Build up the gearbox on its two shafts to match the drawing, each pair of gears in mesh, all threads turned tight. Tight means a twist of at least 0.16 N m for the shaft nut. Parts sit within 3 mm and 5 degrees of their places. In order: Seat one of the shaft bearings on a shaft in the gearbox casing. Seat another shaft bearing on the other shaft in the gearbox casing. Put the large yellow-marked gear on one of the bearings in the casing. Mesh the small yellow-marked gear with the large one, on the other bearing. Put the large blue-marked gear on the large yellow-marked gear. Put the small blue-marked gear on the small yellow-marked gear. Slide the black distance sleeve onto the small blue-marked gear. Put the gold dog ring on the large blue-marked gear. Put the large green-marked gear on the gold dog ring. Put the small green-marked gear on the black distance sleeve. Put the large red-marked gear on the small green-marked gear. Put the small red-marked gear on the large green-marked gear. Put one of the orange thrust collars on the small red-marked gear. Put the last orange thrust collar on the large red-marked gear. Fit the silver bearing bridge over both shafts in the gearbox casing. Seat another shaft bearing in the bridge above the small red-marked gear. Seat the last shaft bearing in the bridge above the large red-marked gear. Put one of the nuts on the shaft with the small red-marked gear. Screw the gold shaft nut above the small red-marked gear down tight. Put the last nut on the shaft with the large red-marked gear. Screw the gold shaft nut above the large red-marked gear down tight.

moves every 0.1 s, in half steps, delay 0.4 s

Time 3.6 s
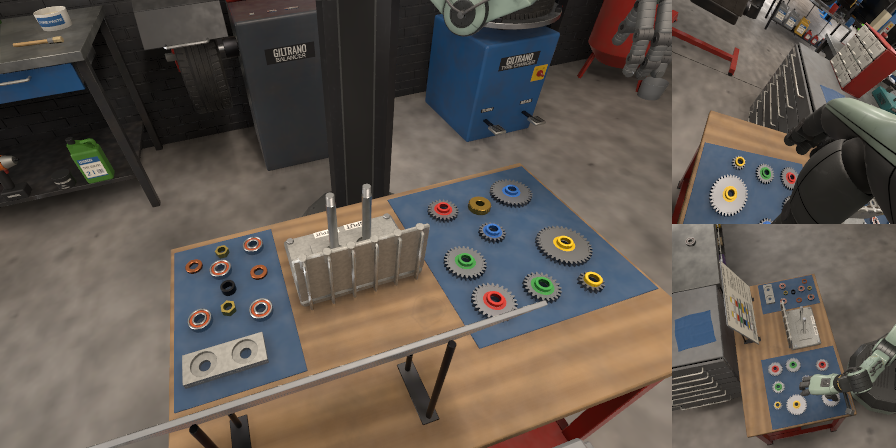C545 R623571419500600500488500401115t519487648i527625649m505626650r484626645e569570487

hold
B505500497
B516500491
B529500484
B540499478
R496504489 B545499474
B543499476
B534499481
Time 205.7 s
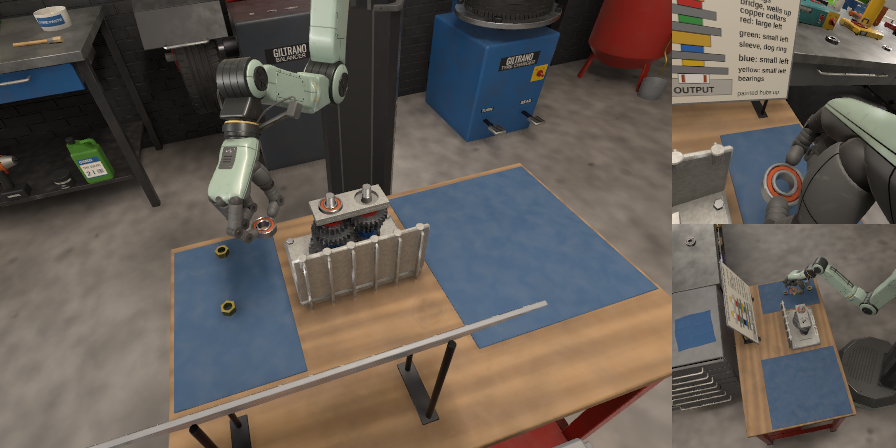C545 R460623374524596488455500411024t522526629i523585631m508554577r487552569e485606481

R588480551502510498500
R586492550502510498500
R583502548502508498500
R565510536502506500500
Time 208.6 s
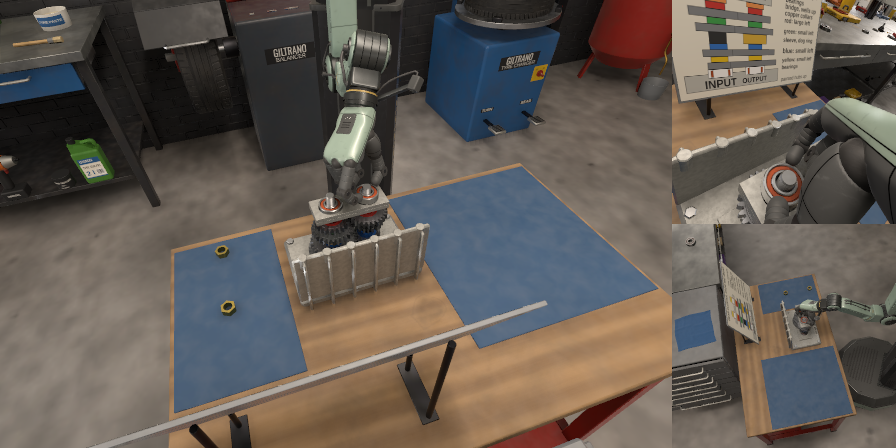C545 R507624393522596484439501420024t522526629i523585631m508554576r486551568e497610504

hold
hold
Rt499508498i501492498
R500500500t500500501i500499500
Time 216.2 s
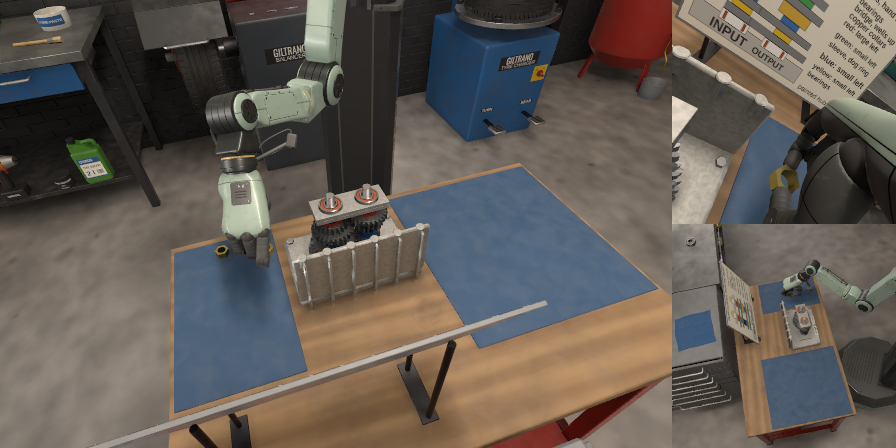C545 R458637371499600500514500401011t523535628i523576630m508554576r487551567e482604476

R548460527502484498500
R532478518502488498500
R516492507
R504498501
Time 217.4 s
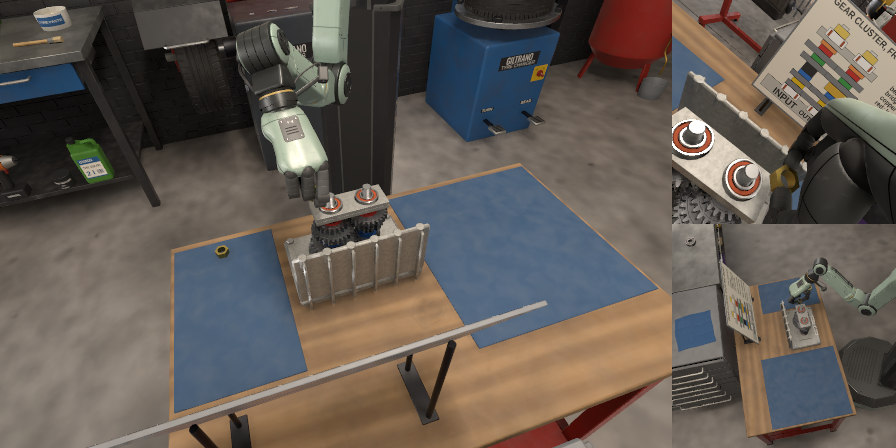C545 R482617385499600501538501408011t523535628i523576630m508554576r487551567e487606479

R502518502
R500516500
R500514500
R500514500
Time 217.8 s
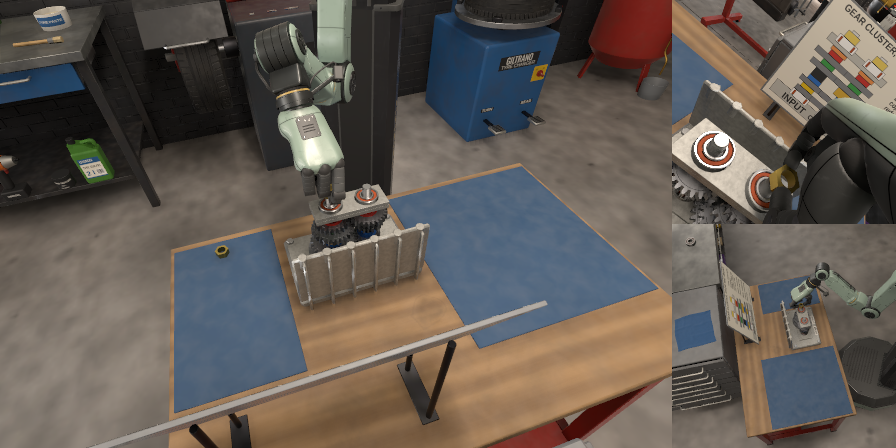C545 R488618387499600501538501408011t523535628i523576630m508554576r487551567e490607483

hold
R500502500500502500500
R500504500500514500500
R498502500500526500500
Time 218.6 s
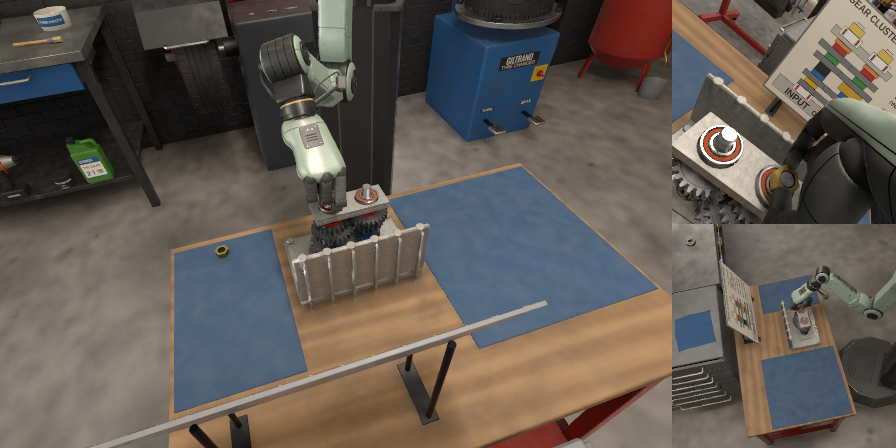C545 R488623388500600501532501405011t523535628i524576630m508554576r487551567e491608487

R500502500502534502500
R500502500502530502500
R500502500500518500500
hold
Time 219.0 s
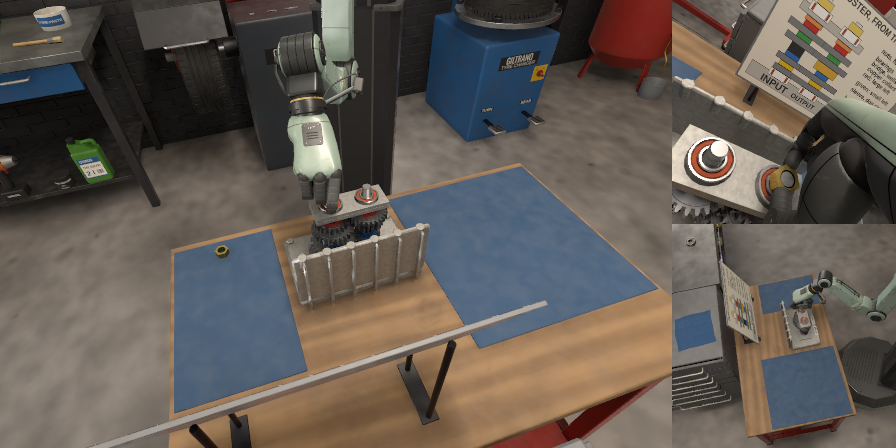C545 R488623388500600500505500400011t523535628i524576630m508554576r487551567e494609491

hold
Rt499504499i501494498
Rt500501499i501498499
Rt500499500i500501500
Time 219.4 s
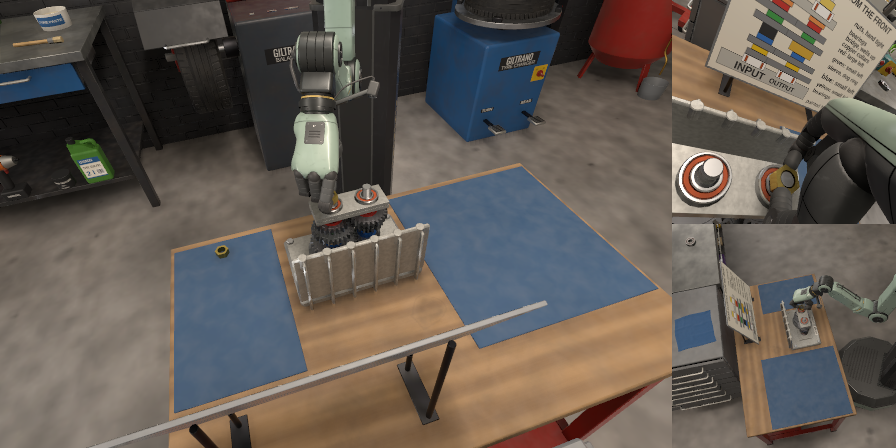C545 R488623388500600501487501401011t522535628i524576630m508554576r487551567e494609492

hold
Rt500499500
Rt500499500i500501500
Rt500496500i499503500
Rt500492502i499508500m500499504r500499503
Rt500489502i499510500m500499507r500498507
Rt498490504i498511503m500500507r500497508
Rt495491509i497510508m500500507r500499507
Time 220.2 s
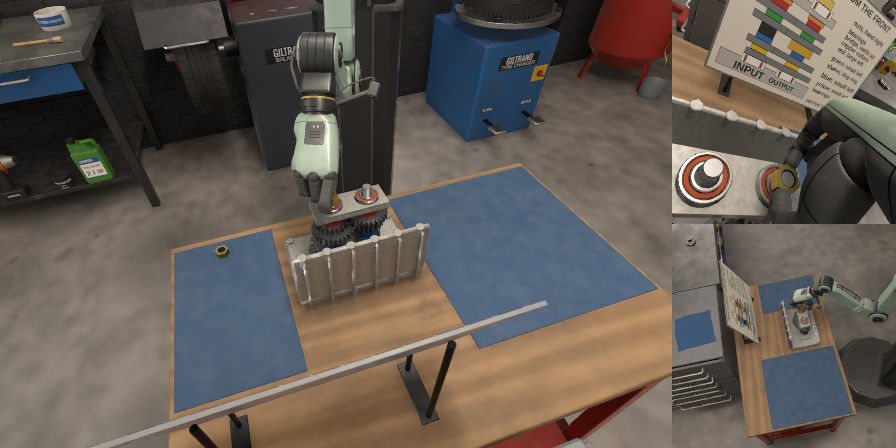C545 R488623388500600501487501401015t522532628i523579630m508554576r487551567e495609492

Rt496492513i497509513m500500507r500500505
Rt499492514i498508515r500500503
Rt503490509i500510510r500500502
Rt503492504i501508504m500500501
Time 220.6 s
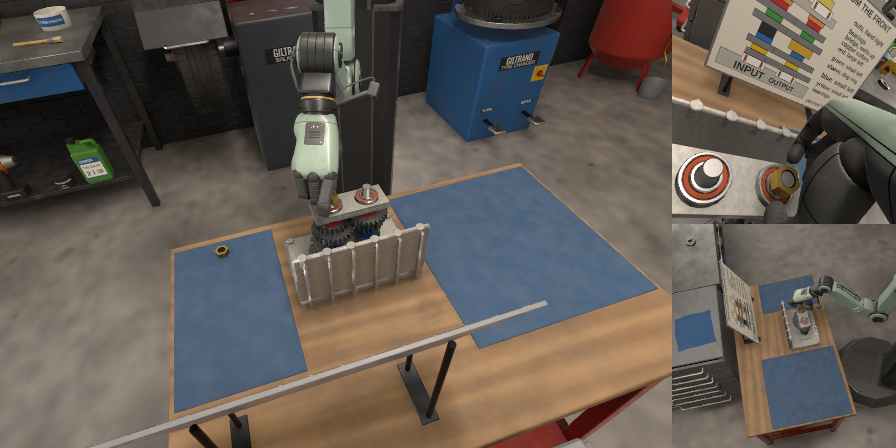C545 R488623388500600501487501401032t521521632i521590633m508553583r487548575e494609492

Ri501505501
Rt500497500
Rt499498500
hold
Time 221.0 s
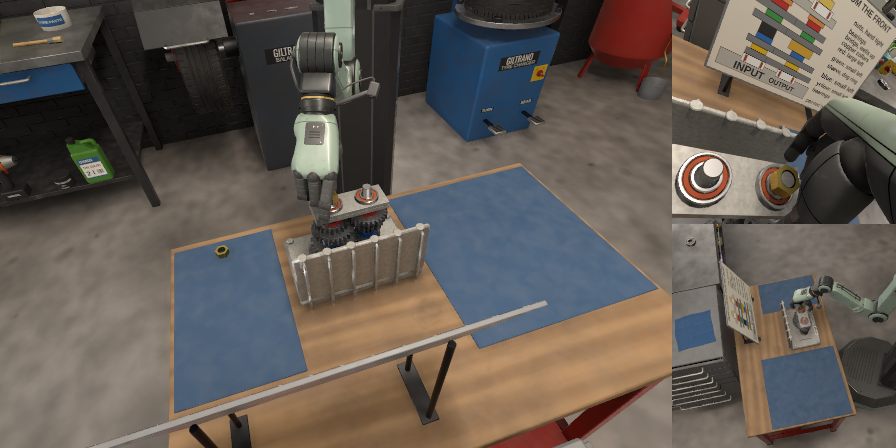C545 R488623388500600501487501401053t521507648i519605650m508553589r487549579e495609492

Rt499500500
hold
hold
hold
hold
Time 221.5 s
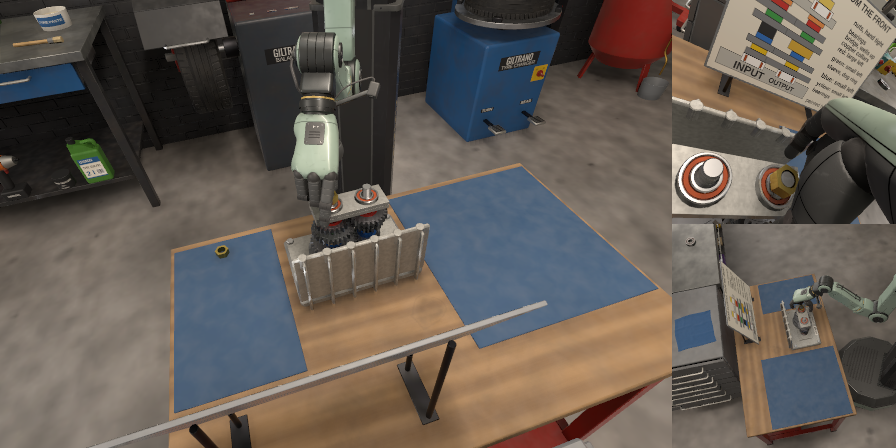C545 R488623388500600501487501401056t520504648i520608650m508553589r487549579e494609492

hold
R500496500
R500492500
R500488502
R501488504
R501488506
R501490506
R502492508
R502494508
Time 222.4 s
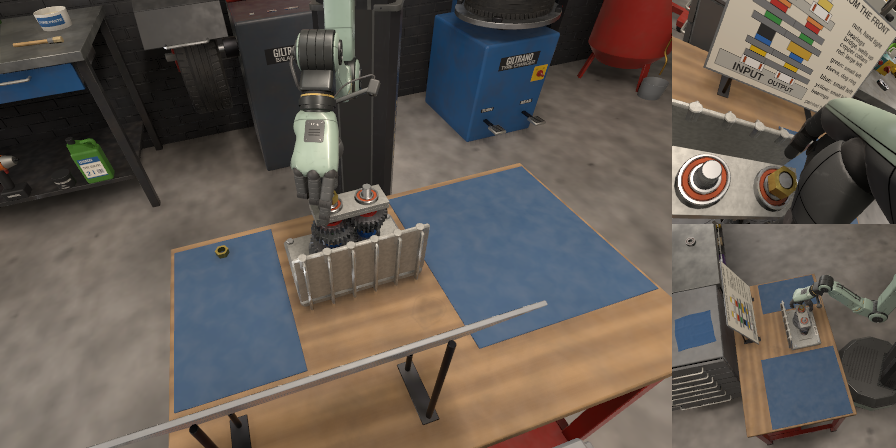C545 R488621388500600501487501401056t520504648i520608650m508553589r487549579e494609491

R502496508
R502500510
R502500510
R502500510
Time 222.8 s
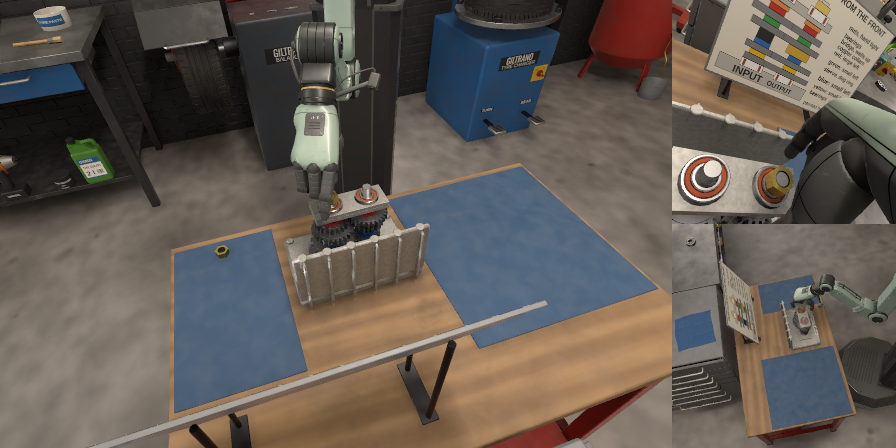C545 R488619390500600501487501401056t520504648i520608650m508553589r487549579e495609491

R502500510
R502500510
R504500509
R500500512
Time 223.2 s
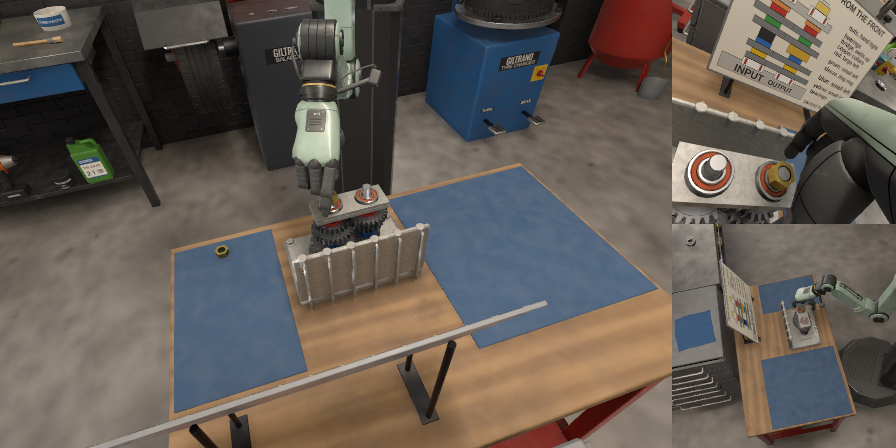C545 R489619392500600501487501401056t520504648i520608650m508553589r487549579e495609493

R487500525
R475500536
R482500541
R501500543
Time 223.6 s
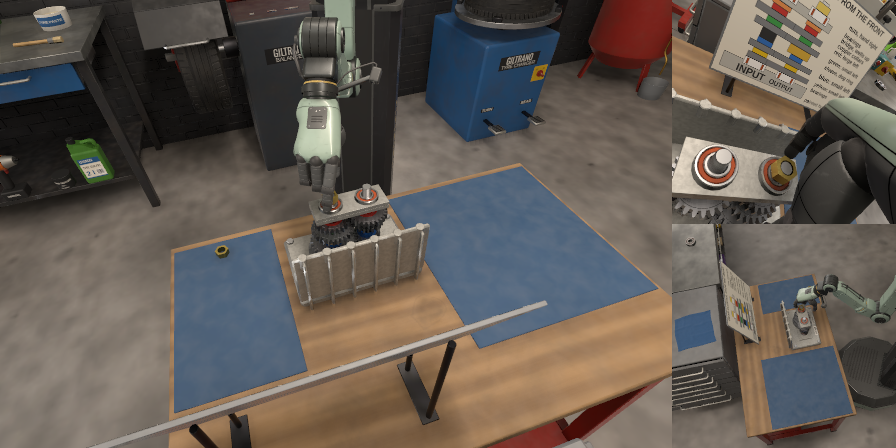C545 R489619394500600501487501401056t520504648i520608650m508553589r487549579e495609495

R523500532i500494501
R539500519i502493501
R547502499i503495501
R545502479i503501500
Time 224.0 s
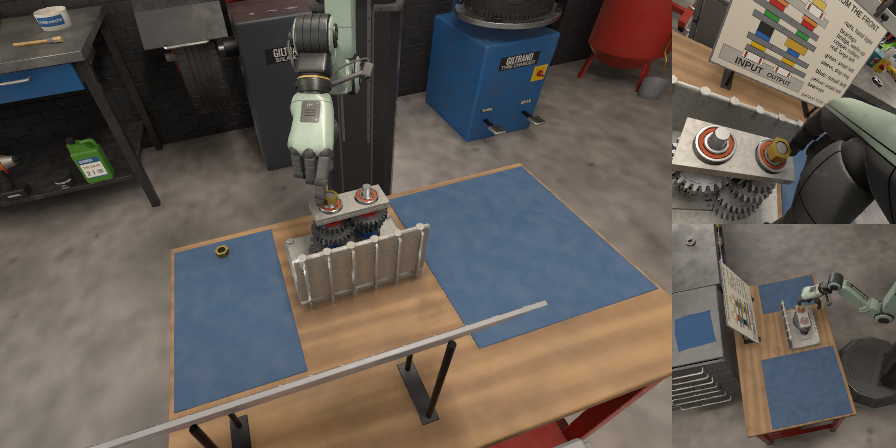C545 R486619400500600501487501401059t520505648i519612649m508553589r487549579e495610501

R523502463i502505500
R500502459i501507500
R477500466i500509500
R461498481i499508499
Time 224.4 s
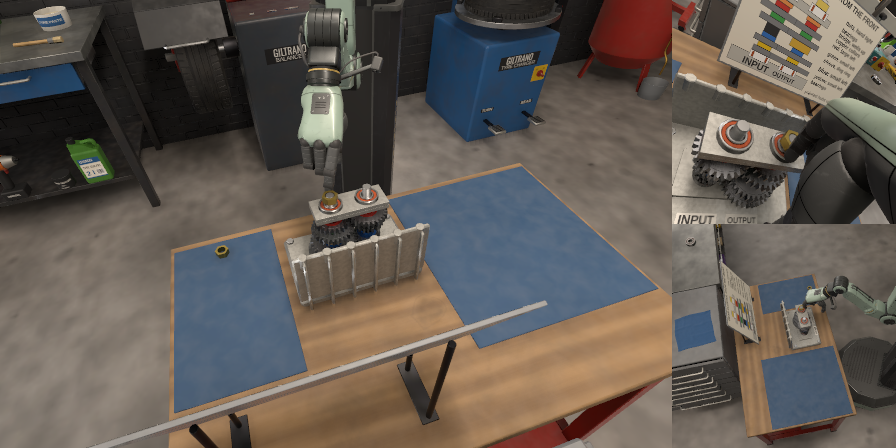C545 R491619405500600501486501401053t520505648i519601650m508553589r487549579e496610505

R455498501i498507499
R461500520
R478500533i497496500
R500500539i497493500
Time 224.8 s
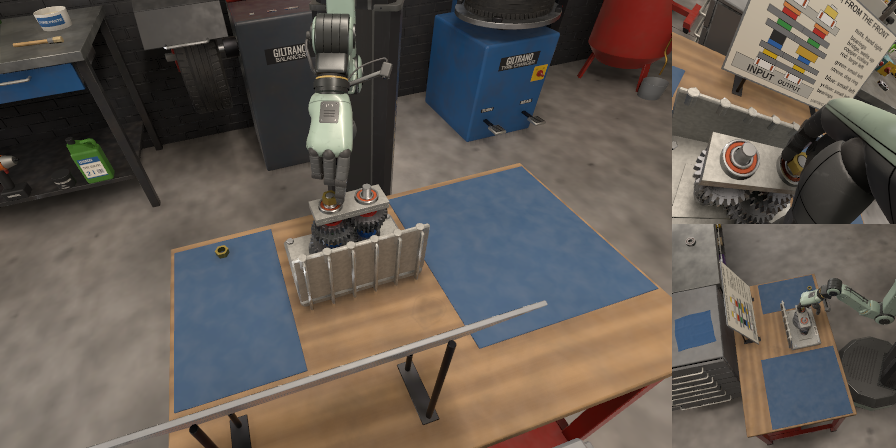C545 R493619398500600501488501401055t520505648i523605651m508553589r487549579e496610499

R523500532i498491501
R539500519i500491501
R545500499i502493501
R544502477i502500500
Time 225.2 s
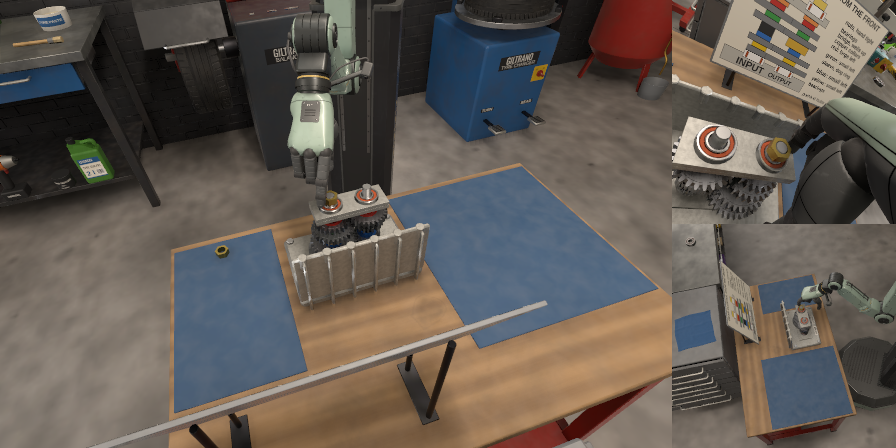C545 R486619400500600501487501401060t519505648i520616649m508553589r487549579e495610501

R527502462i502504500
R502502459i502507500
R477500466i501510500
R459498482i499510499
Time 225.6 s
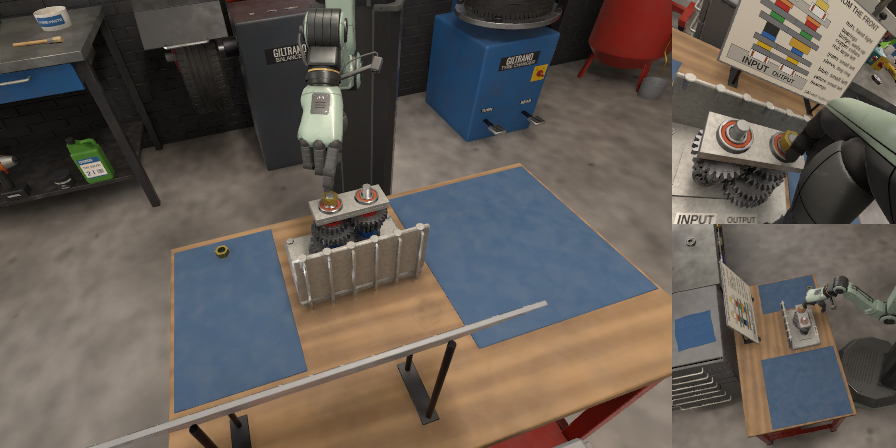C545 R492619404500600501486501401053t519505648i518600650m508553589r487549579e496610504

R453498501i498509499
R459500519i497501500
R478500533i497497500
R500500539i497494501
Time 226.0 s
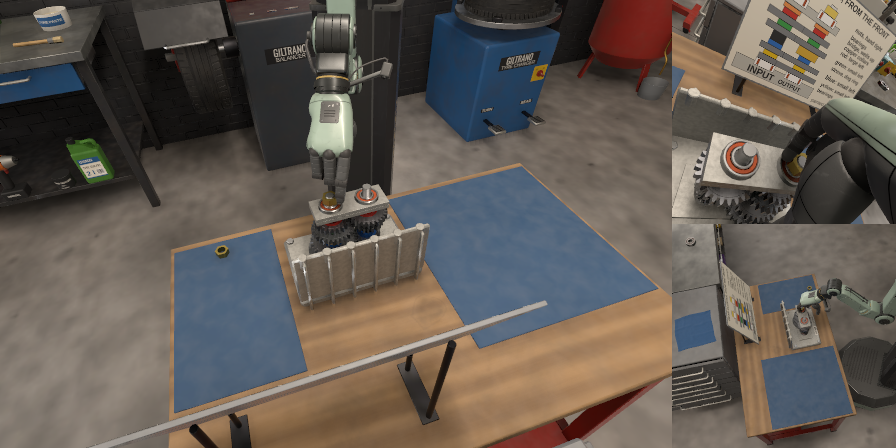C545 R493619397500600501488501401056t520505648i523607650m508553589r487549579e495610498

R523500530i499493501
R538500517i501493501
R544502497i503494501
R547502478
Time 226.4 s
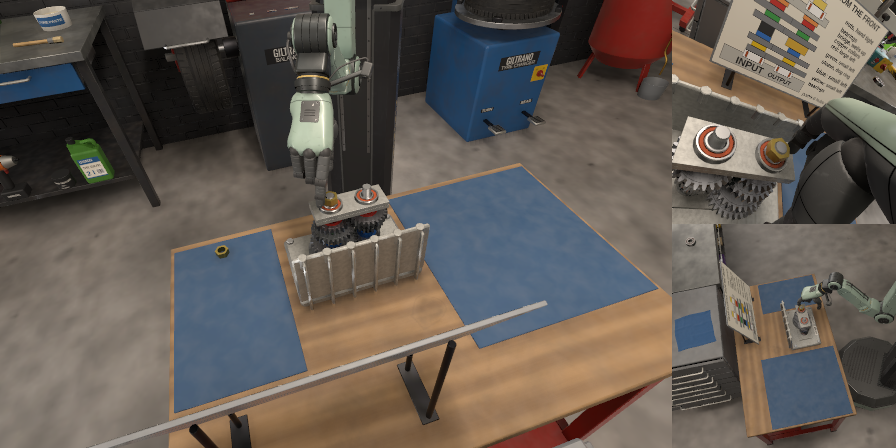C545 R485619402500600501487501401059t519505648i518614649m508553589r487549579e495610503

R529500463i502504500
R503500456i501507500
R476500464i500509499
R459500480i499509499
